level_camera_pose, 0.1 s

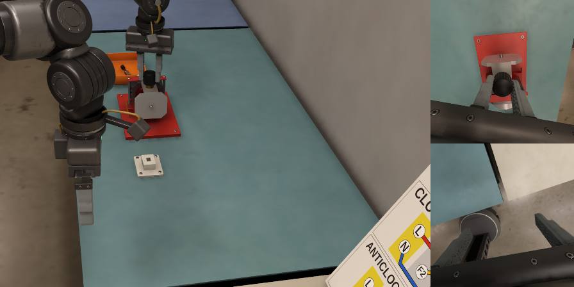R -162 632 791, 0 100 0, 13 0 -99, 110. L -114 731 1395, 0 100 0, -100 0 9, 30. Camera 868, 4 55 83, 100 -7 0
R460658448500600500513500401110 L471683599500600500400500509030

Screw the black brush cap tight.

R459658448500600500513500401110 L471683599500600500418500558021
